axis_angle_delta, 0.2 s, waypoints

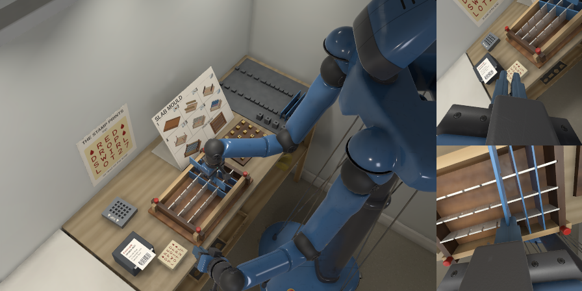R 507 -91 141, 4 -12 -99, -65 -76 6, 3. L 542 290 251, 49 -66 -57, -82 -14 -55, 10. Base. Camera 484 873 1580, 0 -62 -79, -100 -2 2

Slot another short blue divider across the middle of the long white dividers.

right position: 1.5 2.5 -1.5; rotation: -0.22 0.55 0.81 5.0; gripper: 0.0
left position: -0.1 0.0 0.0
base: 0.0 0.0 0.0
